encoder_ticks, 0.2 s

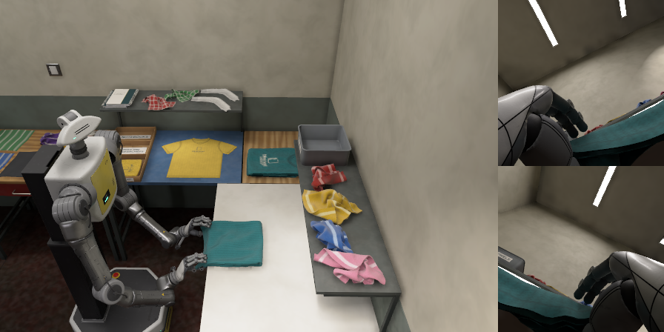R joints 12 21 -53 55 -131 -81 162, 545 -106 -2, 98 21 0, 0 -1 100, 50, tips 13 16 134, 24 81 135, 6 84 135, -11 82 131. L joints -3 3 -32 68 17 65 -18, 547 104 -2, 98 -21 0, 0 0 -100, 51, tips 13 -17 134, 25 -83 135, 6 -84 135, -11 -86 131. Torso joints 755. Base. Camera 771 -1296 1485, -1 80 -61, 100 1 0
2187,2281,1449,2679,554,1131,3888,50,13,16,134,24,81,135,6,84,135,-11,82,131,2018,2087,1689,2821,2247,2791,1844,51,13,-17,134,25,-83,135,6,-84,135,-11,-86,131,755,0,0,2048

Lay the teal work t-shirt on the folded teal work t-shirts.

2186,2281,1449,2679,554,1131,3888,42,14,20,134,24,76,135,6,79,135,-11,77,131,2018,2087,1689,2821,2247,2791,1844,43,14,-20,134,25,-78,135,6,-79,135,-11,-81,131,755,0,0,2048
